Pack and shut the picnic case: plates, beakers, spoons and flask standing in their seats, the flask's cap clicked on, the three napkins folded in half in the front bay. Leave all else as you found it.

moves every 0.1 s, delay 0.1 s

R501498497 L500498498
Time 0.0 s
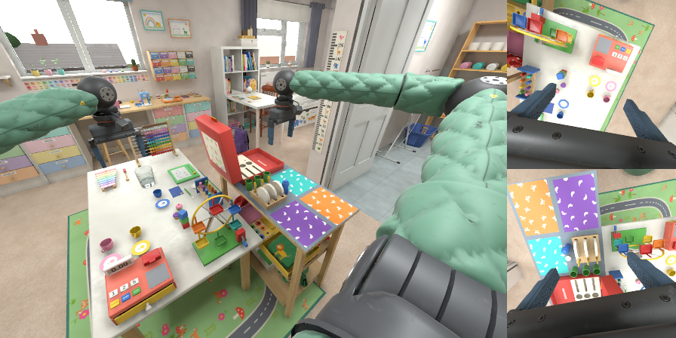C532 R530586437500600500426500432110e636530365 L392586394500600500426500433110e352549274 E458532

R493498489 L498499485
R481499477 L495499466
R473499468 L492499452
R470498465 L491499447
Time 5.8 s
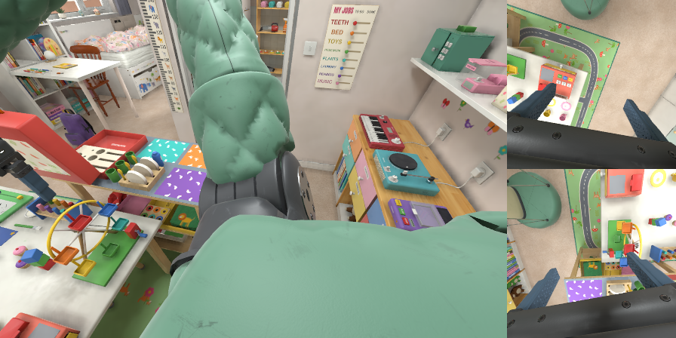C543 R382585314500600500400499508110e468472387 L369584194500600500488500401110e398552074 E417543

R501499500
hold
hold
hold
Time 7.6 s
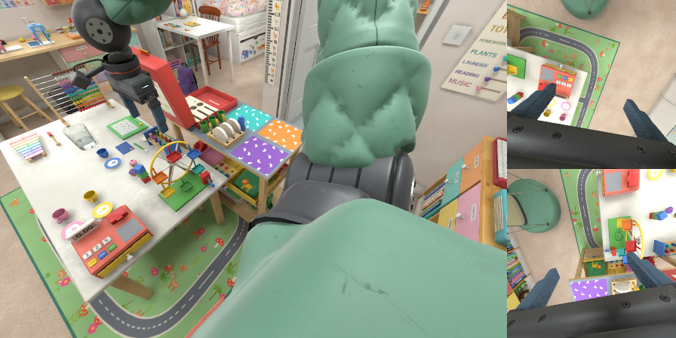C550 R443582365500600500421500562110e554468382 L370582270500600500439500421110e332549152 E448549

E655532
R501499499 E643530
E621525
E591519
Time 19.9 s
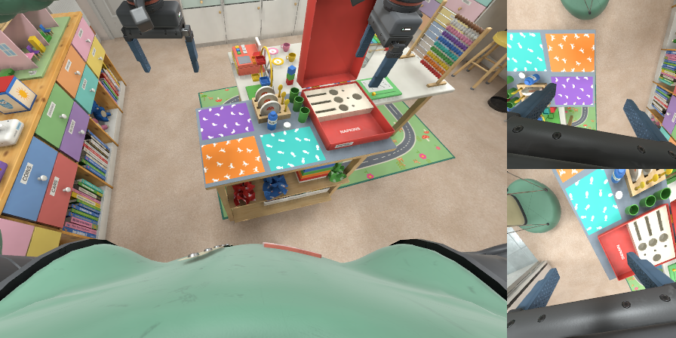C561 R573579363500600500500500600110e655465286 L452579362500600500400500500110e336546319 E500560

B510436526
B510437526
B509439526
B509441525
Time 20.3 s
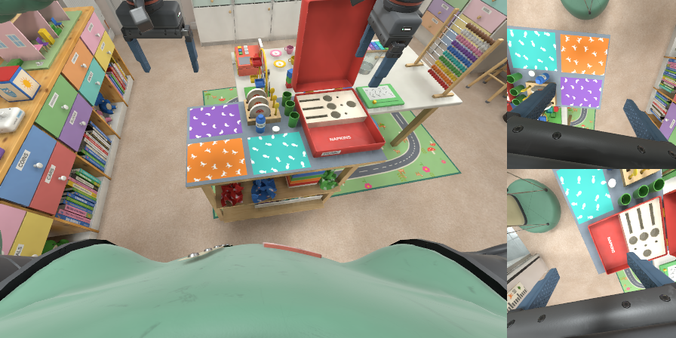C561 R572579363500600500500500600110e654464286 L452579362500600500400500500110e335546319 E500560

B508443524
B508447523
B507449522
B507453520
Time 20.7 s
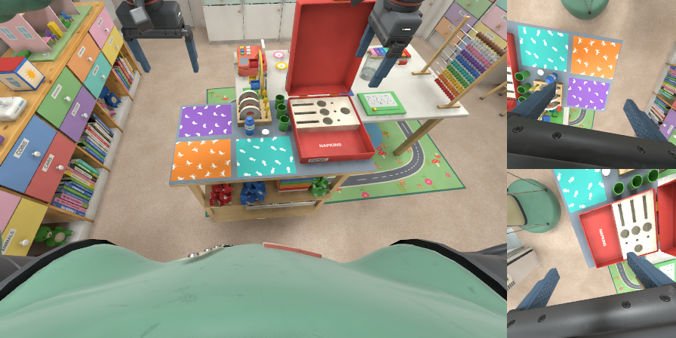C561 R572579362500600500500500600110e654464285 L452579362500600500400500500110e335546319 E500560

B506459517
B505464515
B504470513
B503476510
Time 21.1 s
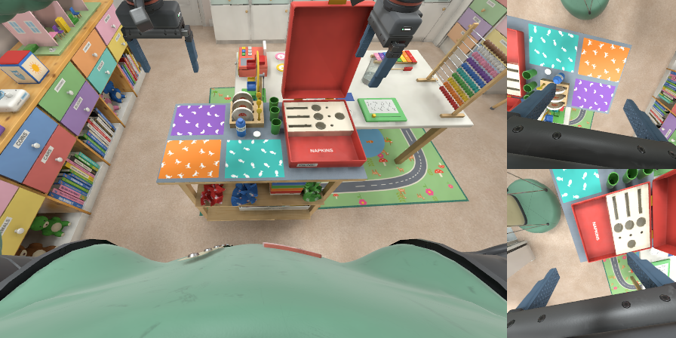C561 R572579362500600500500500600110e653464285 L451579362500600500400500500110e335546318 E500560

B502482508
B502489505
hold
hold
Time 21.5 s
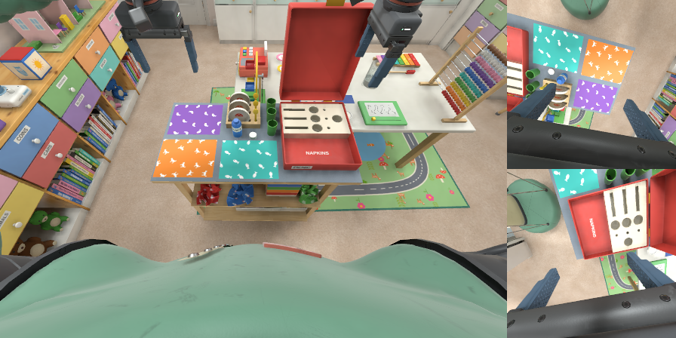C561 R572579362500600500500500600110e653464285 L451579362500600500400500500110e335546318 E500560

hold
hold
hold
hold
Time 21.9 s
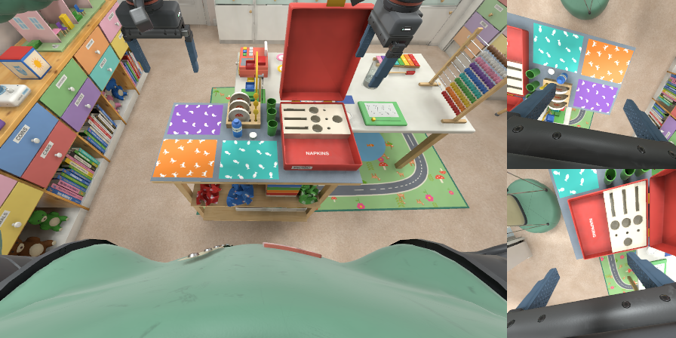C561 R573579362500600500500500600110e655464285 L452579362500600500400500500110e336546318 E500560

R498502502e498506514
R493506505e498511521
R488510509e497515528
R485513512e492514533
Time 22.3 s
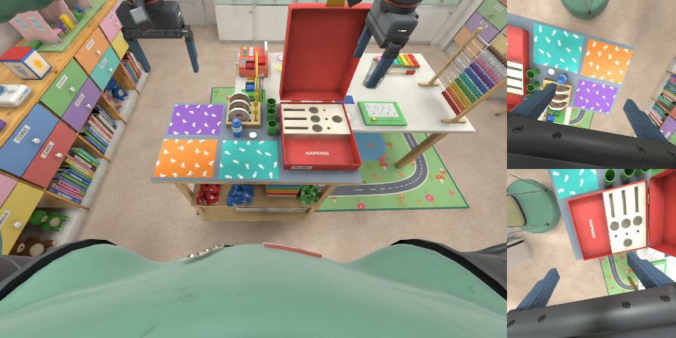C561 R571580364500600500500500600110e654466288 L452579362500600500400500500110e336546319 E500560

R481517516e491519540
R476521518e488522545
R475523520e488528547
R474523521e483526546
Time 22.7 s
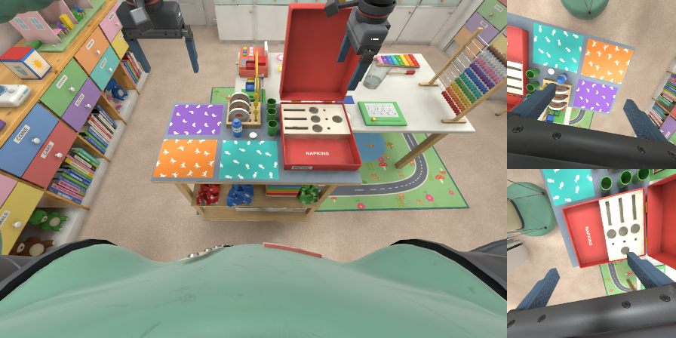C561 R563588371501600500500500600110e652473302 L452579362500600500400500500110e336546318 E500560

R474523522e476518543
R474523521
R474522520e473517539
R476521519e483529538
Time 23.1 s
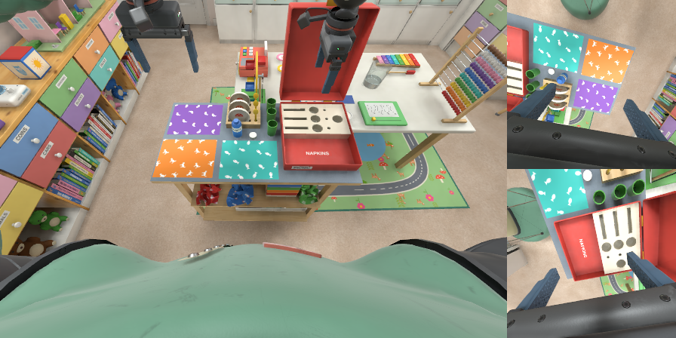C561 R552598380501600500500500600110e643480318 L452579361500600500400500500110e336546318 E500560

R480518516e487528532
R485515513
R490510509
R494505505
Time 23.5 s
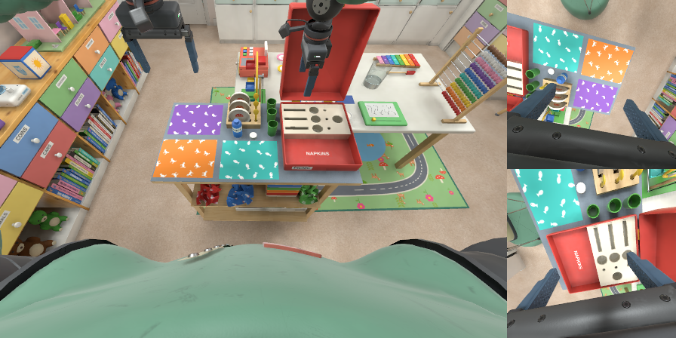C561 R543607387501600500500500600110e636488330 L452579361500600500400500500110e336546318 E500560

R497502502
hold
R501499499500501501500
hold
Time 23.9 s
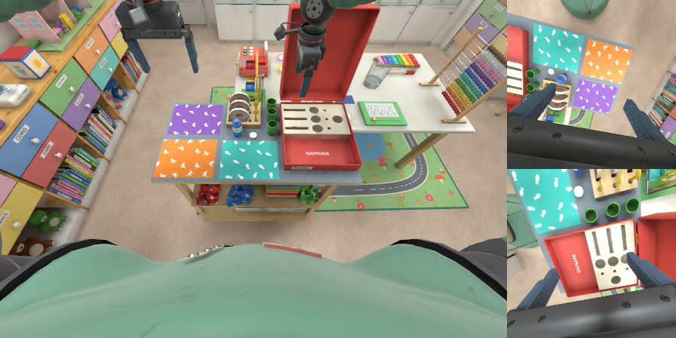C561 R541609389500600500500500600110e634489332 L452579361500600500400500500110e336546318 E500560

R501499500500500500496
R497500502
R491502505500500500488e492513513
R485504510e494526519
